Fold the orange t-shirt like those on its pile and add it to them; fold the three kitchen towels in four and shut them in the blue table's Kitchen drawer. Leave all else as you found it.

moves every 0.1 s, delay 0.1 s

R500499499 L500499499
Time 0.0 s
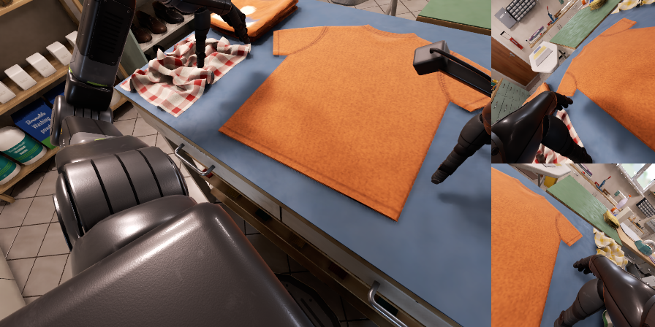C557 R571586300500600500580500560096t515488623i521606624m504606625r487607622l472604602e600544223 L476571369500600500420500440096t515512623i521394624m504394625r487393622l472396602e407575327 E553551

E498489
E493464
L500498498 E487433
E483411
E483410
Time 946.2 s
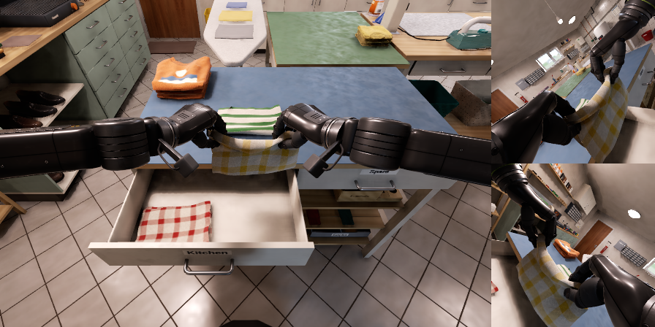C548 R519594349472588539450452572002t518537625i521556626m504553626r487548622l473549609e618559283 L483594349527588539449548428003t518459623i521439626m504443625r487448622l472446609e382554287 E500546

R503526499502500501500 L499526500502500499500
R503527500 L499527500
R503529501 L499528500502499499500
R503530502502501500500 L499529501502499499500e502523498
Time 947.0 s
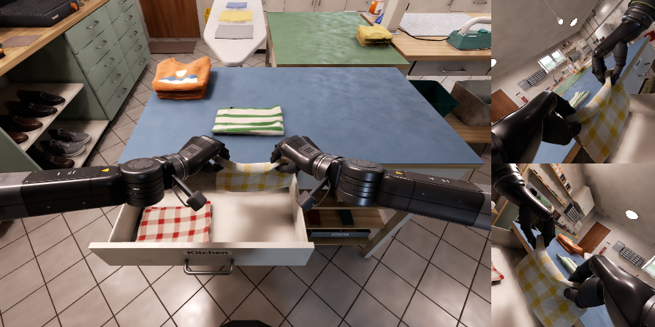C548 R520617351469585543451447569002t518537625i521556626m504553626r487548622l473549609e616577280 L483617351530585543451553430003t518459623i521439626m504444625r487448622l472446609e384573286 E500546

R502533509503501502500e493526495 L498534509503500498500
R502528506e493521495 L498528506
R502524503e494516496 L498523504
R502517501e496512496 L499516502l500501500
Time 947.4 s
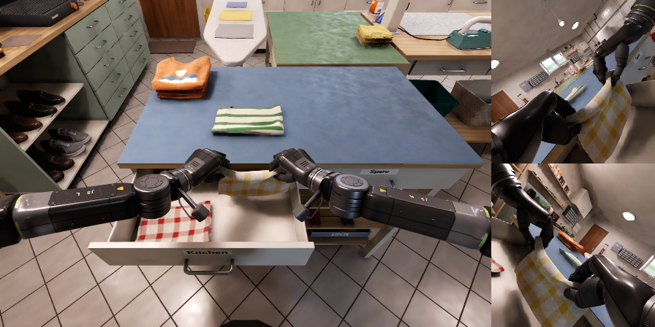C548 R520629354468583546453444568002t518537625i521556626m504553626r487548622l473549609e614586278 L483629354532583545452555432003t518459623i521439626m504444625r487448622l472446609e387582284 E500546

R502514501 L499514500
R502508501 L499507500
R501503499 L498503499
R501502496499500499500 L498501497500499501500
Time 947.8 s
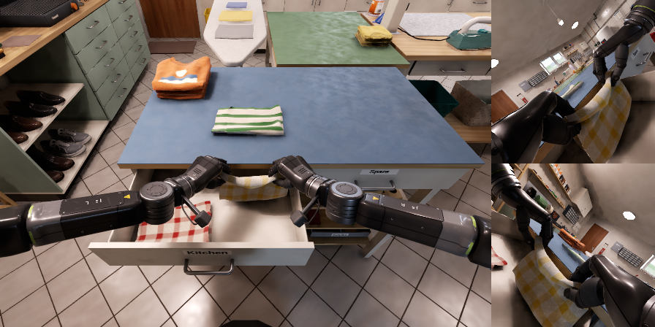C548 R520634355468583546453444568002t518537625i521556626m504553626r487548622l473549609e613589277 L483634355532583545452556432003t518459623i521439626m504444625r487448622l472447609e388586283 E500546

R501504493498500498500 L498504494498499502500
R501506491497500497500 L498506491497500502500
R501508490497500497500 L499507490497500502500
R501507489496500496500 L499507488496500503500
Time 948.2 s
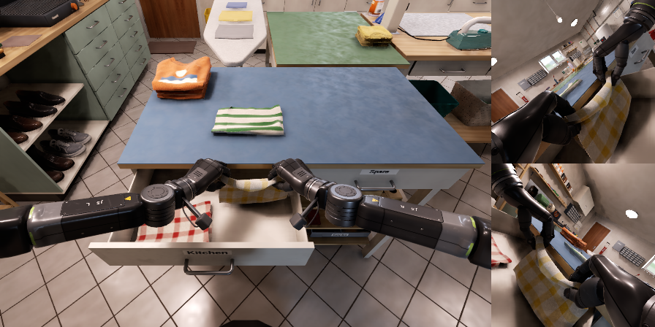C548 R520636353469585543451447569002t518537625i521556626m504553626r487548622l473549609e613588278 L483636353531585543451553431003t518459623i521439626m504444625r487448622l472447609e387585283 E500546

R501508487495500496500 L499507488495500504500
R502507486494500495500 L499507487494501505500
R502509485493499495500 L499508485493501505500e501487508
R502508484493499495500 L499508484493501505500
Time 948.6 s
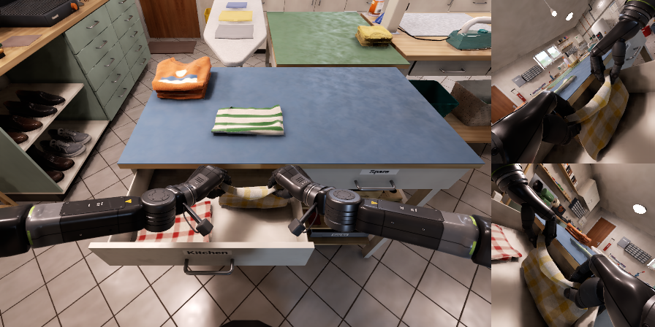C548 R520640348473589537448454573002t518537625i521556626m504553626r487548622l473549609e613585279 L483640348527589537448546428003t518459623i521439626m504444625r487448622l472447609e388582285 E500546

R501508484494499495500 L499507484494501505500
R501505489496500496500 L498505489496500504500
R502502495
L498500498
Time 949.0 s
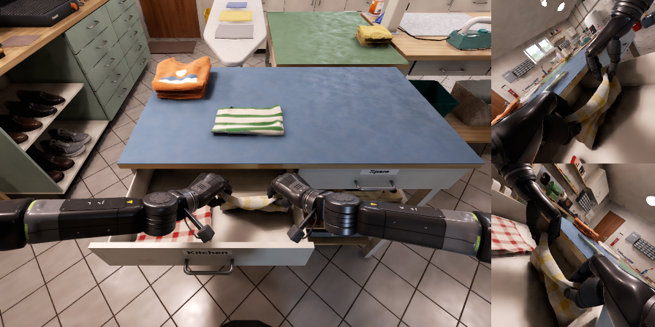C548 R519643343477593531446462575002t518537625i521556626m504553626r487548622l473549609e613584280 L483642343522593531446538425003t518459623i521439626m504444625r487448622l472447609e388580287 E500546

hold
hold
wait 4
R502499491497500498500 L499499491497501502500
R502500482495499496500 L499499482495501504500
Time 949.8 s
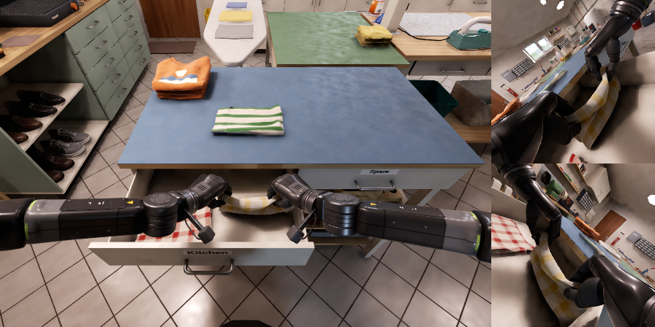C548 R520643342478593530445462575002t518537625i521556626m504553626r487548622l473549609e613583280 L483643342522593530446537425003t518459623i521439626m504444625r487448622l472447609e388580287 E500546

R501500477493499494500 L499499477493501506500
R501500478493499494500e501487506 L499500478493501506500
R501500480494500494500e500488506 L499500481494501505500
R502501482495500495500 L498501482495500504500
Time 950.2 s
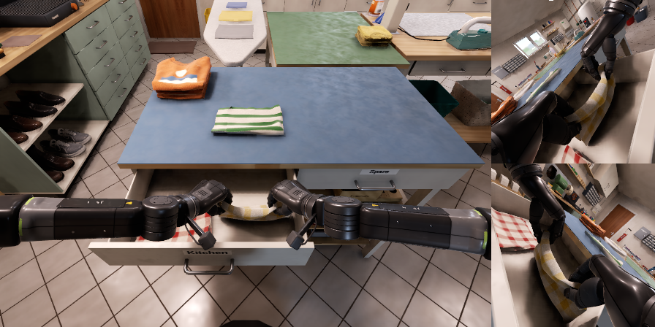C548 R519643334483596522442472577002t518537625i521556626m504553626r487548622l473549609e614579282 L483643334517596522442527423003t518459623i520439626m504444625r487448622l472447609e388576289 E500546

R502501483495500496500 L498501483495500504500
R502502484495500496500 L498501484495500504500
R502501486495500496500 L498501486495500504500e503492506
R502502488496500496500 L498501488496500504500
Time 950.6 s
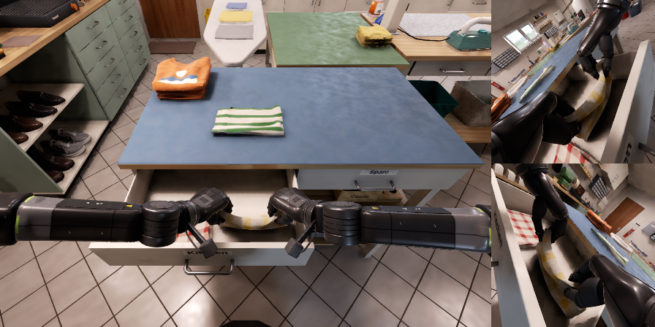C548 R519644328488598516441480578002t518538625i521556626m504553626r487548622l473549609e614578283 L483644328512598516441520422002t519459623i520439626m504444625r487448622l472447609e389575290 E500546

L498501493
R502500496 L498500497
hold
hold
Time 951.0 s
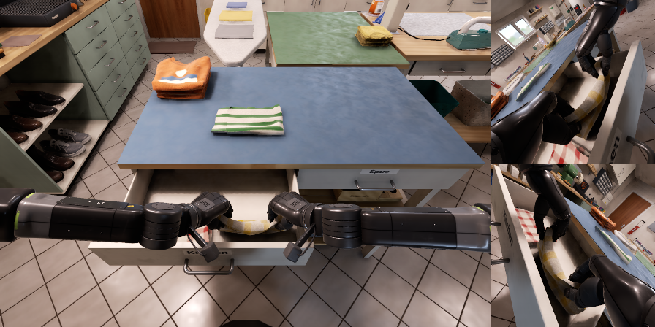C548 R519644325490599513440483579002t518538625i521556626m504553626r487548622l473549609e613578283 L483644325510599513440516421002t519459623i520439626m504444625r487448622l472447609e389574290 E500546

R503500500
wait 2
R502504501499500498500 L498504500499500501500
R502509502498500498500 L498508501498500502500
R502512502498500498500 L498512502498501502500
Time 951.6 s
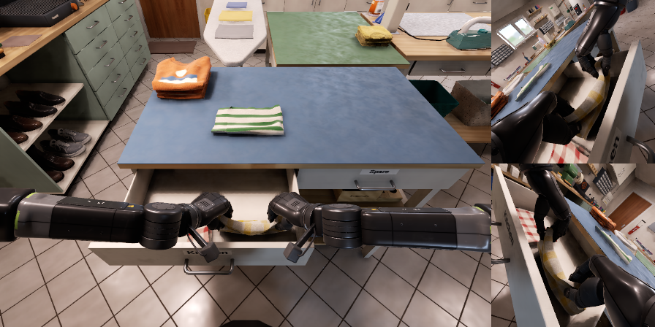C548 R520645325490599512440485579002t518538625i521556626m504553626r487548622l473549609e613578284 L483645325510599512440515421002t519459623i520439626m504444625r487448622l472447609e390574291 E500546

R502512502498500498500 L498511503498501502500
R502511502498499497500 L498511502498501502500
R502510502498499497500 L498510502498500502500
R502510503 L498510502498500502500
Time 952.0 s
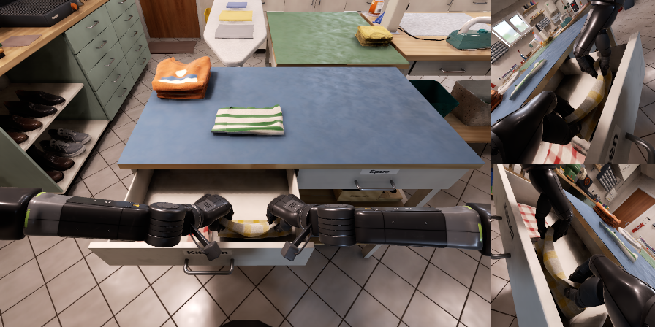C548 R519650326492599509439488578002t519538625i521556626m504553626r487548622l473549609e611579285 L483649326508599509439512422002t519458623i520439626m504444625r487448622l472447609e391575292 E500546

R502510503499500498500 L498510503
R502510503 L498510503499500502500
R502510503499500499500 L498509503
R503510503499500499500 L498508503499500501500
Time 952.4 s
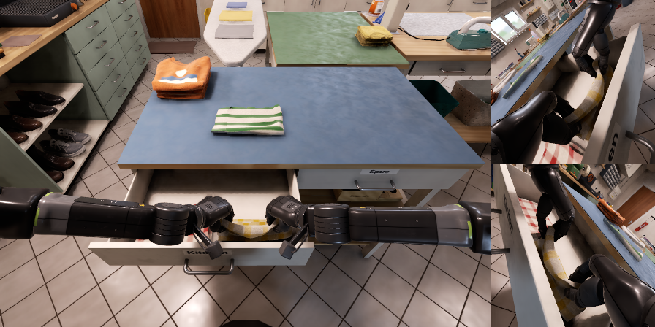C548 R519653327494599508439490578002t519538625i521556626m504553626r487548622l473549609e610581286 L483654327506600507439509422002t519458623i520439626m504444625r487448622l472447609e393577293 E500546

R503509503498500498500 L498508504499500501500
R502508503e495498505 L498508504
R502508504499501498500e495499505 L498508503499500502500
L498505502
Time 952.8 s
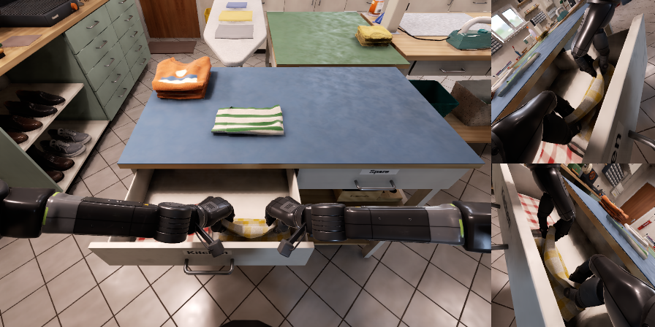C548 R519657329495600506438492578002t519538625i521556626m504553626r487548622l473549609e608581288 L483657329505600506439508422002t519458623i520439626m504444625r487448622l472447609e395578294 E500546

hold
hold
hold
R502504500 L497504500
R501507501499500499500 L496506501
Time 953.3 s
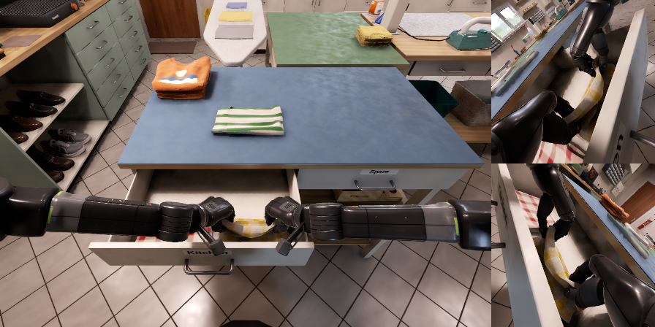C548 R519657329495600506439492579002t519538625i521556626m504553626r487548622l473549609e607581288 L483658329505600506438507422001t519458623i520439626m504444625r487448622l472447609e395578294 E500546

R500509501 L495508502499500501500
R500509500 L495508502
R500509500499500498500 L495509502e502499502
R501509501 L495509502499499501500e502500502
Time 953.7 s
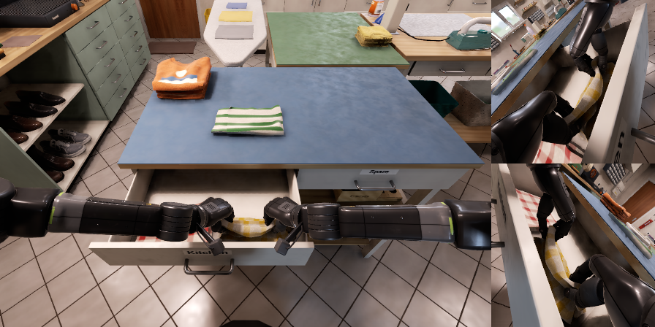C548 R519660330495600505438493578002t519538625i521556626m504553626r487548622l473549609e606582289 L483660330505600505438507422001t520457623i520439626m504443625r487448622l472447609e396578294 E500546

R502507501
hold
hold
hold
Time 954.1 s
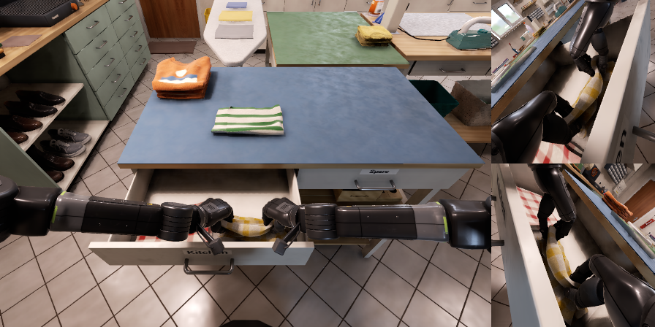C548 R518661330496600505438494578002t519538625i521556627m504553626r487548622l473549609e605583290 L482661330504600504439506421001t520457623i520439626m504443625r487448622l472447609e396578295 E500546

R503504503 L497502504
R503504507 L497502508
R503503510 L497502511501500501500
R503503511 L497502511
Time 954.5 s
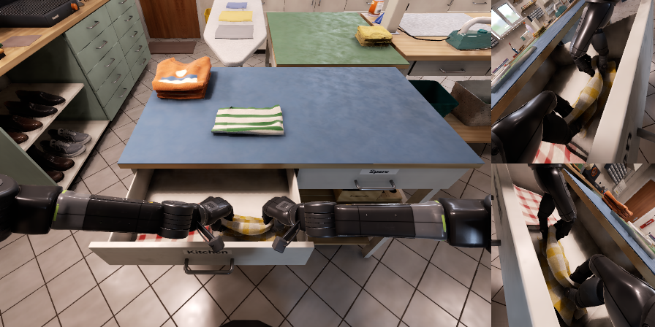C548 R518661332496600505438494578001t520538625i521556626m504553626r487548622l473549609e605582291 L482661333504600504438506421001t520457623i520439626m504443626r487448622l472447609e397578296 E500546

R503503511 L497502511
R503503511 L497502511
R504503511 L497502511
R504503511501501500500 L497501511
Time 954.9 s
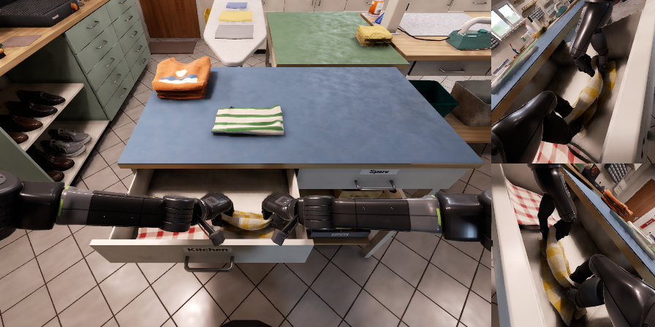C548 R518661336496600505438494578001t520538625i521556626m504553626r487548622l473549609e603581292 L482661336504600505438506422001t520457623i520439626m504443626r487448622l472447609e398577297 E500546

R503503510 L497502511
R503503510 L497502511
R503503511 L497502511
R503503511 L497501511501500500500
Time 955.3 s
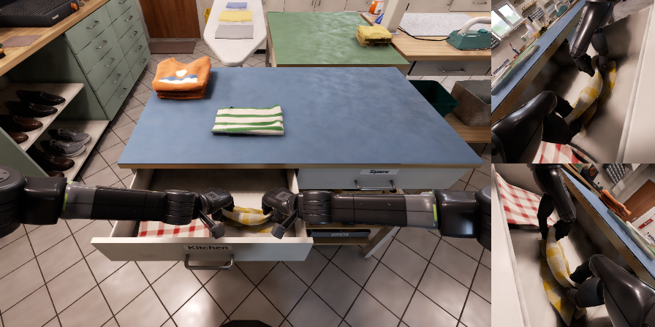C548 R518661340495600505439493579001t520538625i521556626m504553626r487548622l473549609e602581293 L482661340504600505438506422001t520457623i520439626m504443626r487448622l472447609e399576298 E500546

R504503511 L497501511
R504502510e497495504 L497502510
Re498496503 L497502507
R503503503
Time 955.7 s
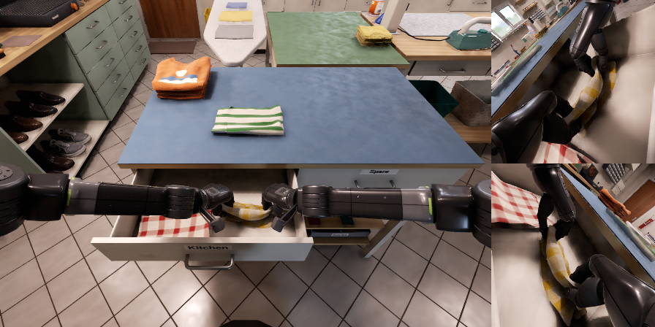C548 R518661344495600505439493579001t520538625i521556627m504553626r487548622l473549609e601580294 L482661344505600506438507422001t520457623i520439626m504443626r487448622l472447609e400576299 E500546

hold
hold
R504498499501500500500 L497497500501499500500
R504494499502500500500 L497492499
R504490498502500501500 L497489498502499499500
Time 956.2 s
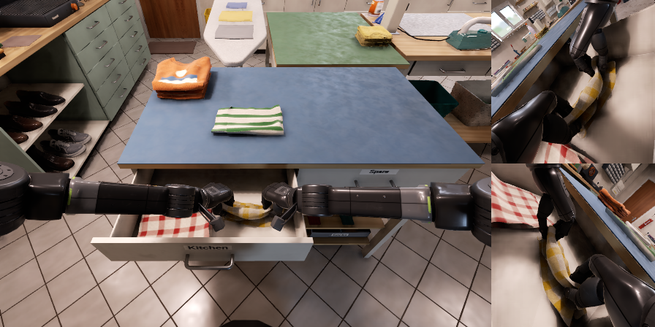C548 R518660344495600506438492578001t520538625i521556627m504553626r487548622l473549609e602579294 L482660344505600506438508422001t520457623i520439626m504443625r487448622l472447609e399575298 E500546

R503490496502500501500 L497488497502500499500
R503489495502500501500 L497489495502500499500
R502490493502500501500 L497488494502500499500e492495496
R503490493 L497489493e493495496
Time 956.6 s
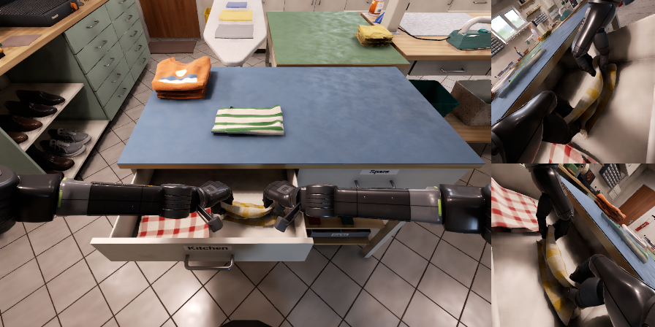C548 R519656343493599509439489578001t520539625i521557627m504553626r487548622l473549609e604579292 L482656342507599508439511422001t520457623i520439626m504443625r487448622l472447609e397574296 E500546

R503490491 L497489492e494495497
R503490489 L498490490e493496496
R503491487 L498491487e493497496
R503492487 L498492487e493497496
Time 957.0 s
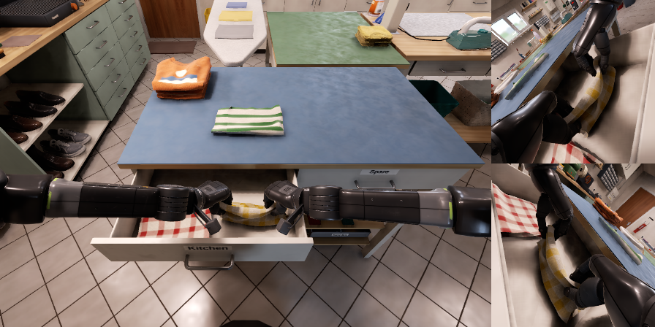C548 R519652339492599510438488578001t520539625i521557627m504553626r487548622l473549609e607578290 L482653339507599509439512422000t520457623i520439626m504443625r487448622l472447609e394573295 E500546

R503494487 L498494488e494498496
R503497489 L498496489e496499497
R503499490499501499500 L498497490
R502501491498501498500 L497499491499500501500
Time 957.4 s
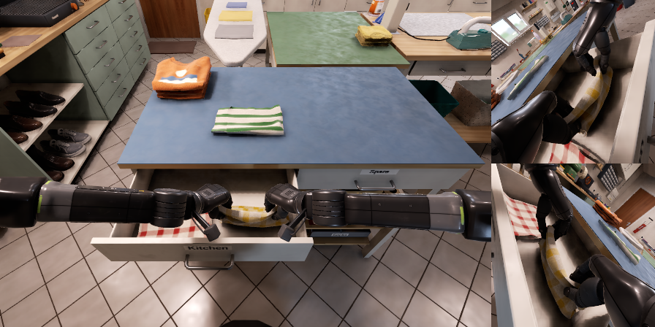C548 R519650335492599510439488578001t520539625i521557627m504553626r487548622l473549609e609578288 L482651335508599509439512422000t520456623i520439626m504443625r487448622l472447609e393573294 E500546

R502500492 L497499492
R502500492499500498500 L498500492498499502500
R503500492499500498500 L498500493
L498499495
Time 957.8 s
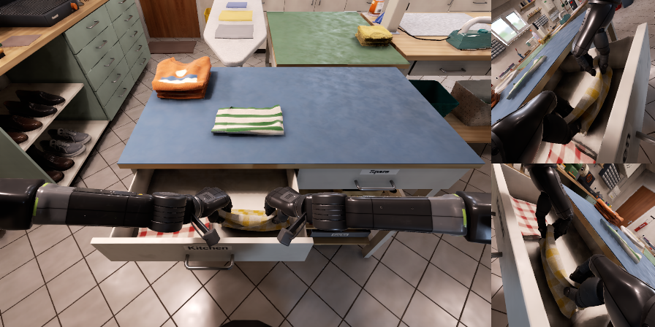C548 R519650332494599508439490578001t520539625i521557627m504553626r487548622l473549609e609578288 L482651332506600507439509422000t520456623i520439626m504443625r487448622l472447609e393573294 E500546

hold
hold
hold
R502500501502501501500 L497499502502500499500
R503500503504501502500 L497499504504499498500
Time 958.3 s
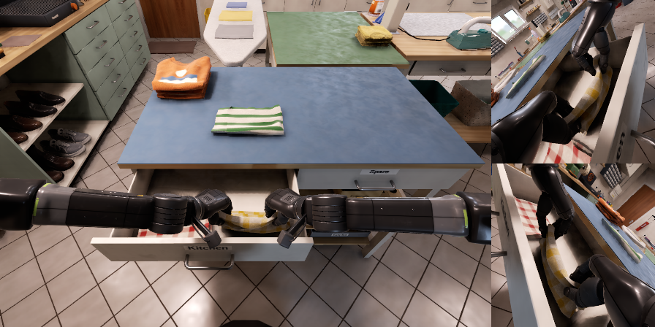C548 R519651331494600507438491578001t520539625i521557627m504553626r487548622l473549609e609578288 L482651331506600507439509421000t520456623i520439626m504443625r487448622l472447609e393573294 E500546

R503500505505502503500 L496499505505499497500
R503499505505502503500 L497499505505498496500
R503500505505502504500 L497498506506498496500
R504500505505501504500 L497499505506498496500
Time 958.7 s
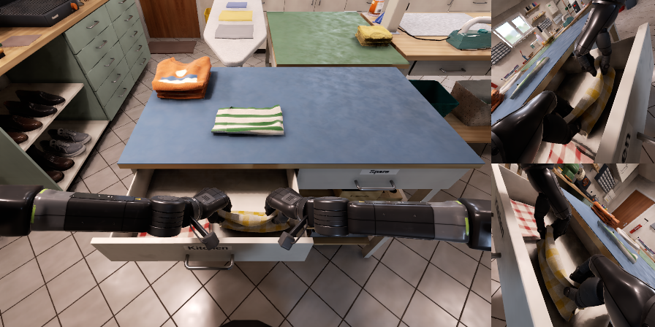C548 R519650333490599514441483579001t520539625i521557627m504553626r487548622l473549609e610581285 L482651333510599513441517421000t520456623i520439626m504443625r487448622l472447609e391577291 E500546

R503500505505502503500 L497499505506499496500
R503500506506502503500 L497499505505499496500
R502500506506502503500 L497499506505498496500
R503500506506501504500 L497499506505498496500
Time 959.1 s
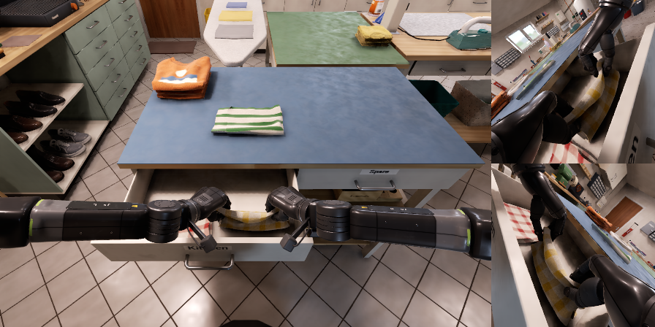C548 R519650336485597521443475578001t520539625i521557627m504553626r487548622l473549609e611585282 L482650336515597520443525422000t520456623i520439626m504443625r487448622l472447609e389581288 E500546

R502500505505501504500 L497499506506498496500
R503500505505502503500 L497499505506498496500
L497499503
R503499501502501501500e501500498
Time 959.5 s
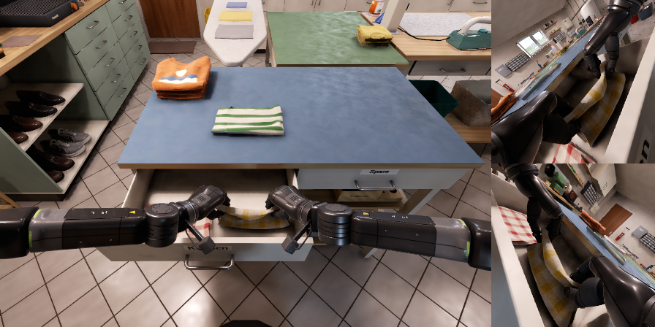C548 R519650338481594527446467577001t520539625i521557627m504553626r487548622l473549609e612588279 L481650338519594527446533423000t520456623i520439626m504443625r487448622l472447609e388585284 E500546

hold
hold
hold
R502501497499500498500 L498499498499500501500
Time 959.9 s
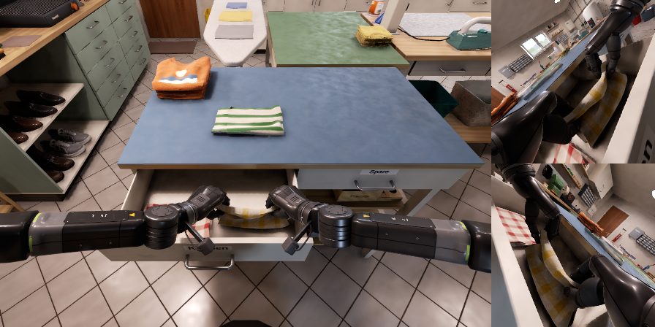C548 R519650338480594528446466577001t520539625i521557627m504553626r487548622l473549609e612588280 L481651338520594528446534423000t520456623i520439626m504443625r487448622l472447609e388585284 E500546

R502501494497500497500 L499500495498501502500
R502502493496500497500 L499501493497501502500
R502502494496499497500 L499501493496501502500
R502503494497499497500 L498501493496501503500
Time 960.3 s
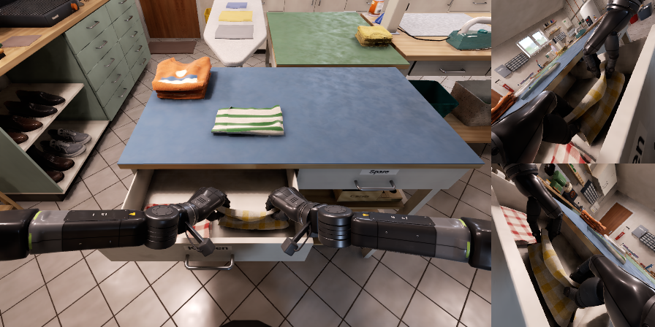C548 R519651336483596524444471578001t520539625i521557627m504553626r487548622l473549609e611586281 L481651336518595524444530422000t520456623i520439626m504443625r487448622l472447609e388583285 E500546

R502502494497499497500 L498501494496501503500
R502503494496499497500 L499502495496501503500e502492507
R502503494496499497500 L499503495496501503500e503492507
R502503495496499496500 L499503496496501503500e503492507
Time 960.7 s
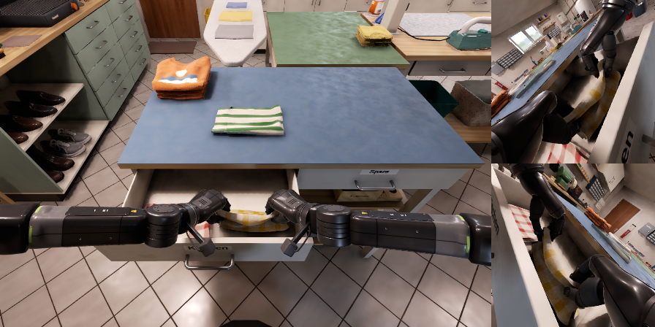C548 R519652334486597519442476578001t520539625i521557627m504553626r487548622l473549609e611584283 L481652334514597519442524422000t520456623i520439626m504443625r487448622l472447609e389581288 E500546

R502504495496499496500 L498503495496501503500e503493506
R501505496496499496500 L498504496496501504500
R502505496496499496500 L498504496496501504500
R502505496496499496500 L499504497496501504500
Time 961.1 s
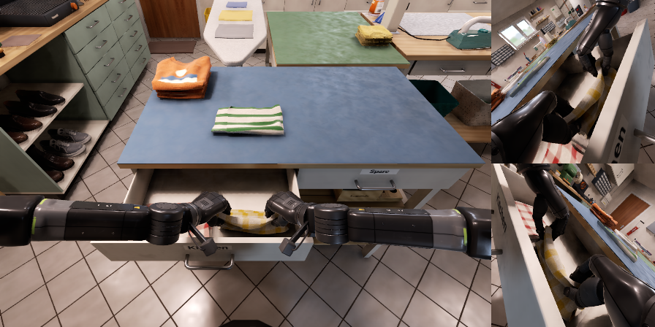C548 R519654332490598514440483578001t520539625i521557627m504553626r487548622l473549609e610583285 L481654332510599513440517422000t520456623i520439626m504443625r487448622l472447609e391578290 E500546

R502505496496499496500 L498505496496501503500
R502504497
R502502499498500499500 L498501499499500501500
hold
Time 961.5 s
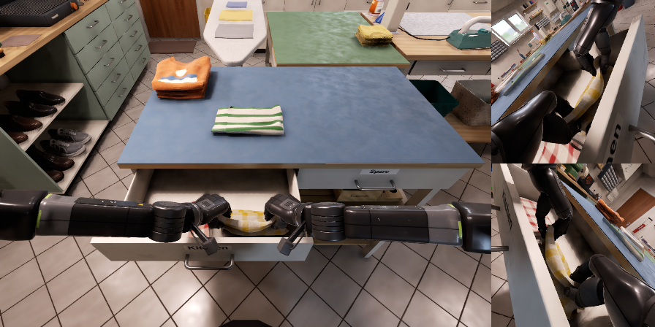C548 R519655331492599510439487578001t520539625i521557627m504553626r487548622l473549609e609582287 L481655331508599510439513422000t520456623i520439626m504443625r487448622l472447609e392577292 E500546

hold
hold
R502500499500500498500t497516494i499487496m500495498r500501500l499501500 L498499498499500501500t497491496i500512496r500499500l500499500
R502500498499500498500t496510497i499491497m500498499r500503500l499504500 L498499498498500502500t496498499i500508497m500501499r500496500l500496500
R502499497498500498500t495497499i500502498m500507499r500514501l499510500 L498499497498500502500t495511501i500499499m500493500r500489500l500490500
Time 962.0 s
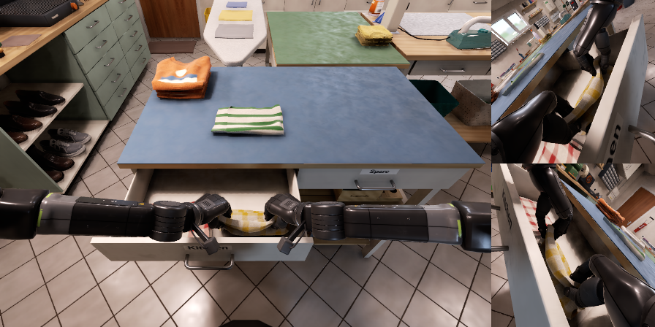C548 R519656331493599509438489578001t520539625i521557627m504553626r487550622l472550609e608581287 L481655331507599508439511422001t520457623i521438626m504443625r487447622l472445609e393577292 E500546

R502499497498501498500t495488500i500512500m501511500r500515500l499518500 L498499498498500502500t495519502i500492499m500487500r500486500l501487500
Rt495483499i500513498m501517499r501517499 L499499498t496519501i500491499m500487500r500490500
R500499498499500499500t497495500i500501499m500502500r501501499l501503500 Lt499506501i500499500m500499500r500497500l500497500
Rt500498500i500499499m500502500r500502499l501503500 Lt500503500i500498500m500499500r500495500l500495500
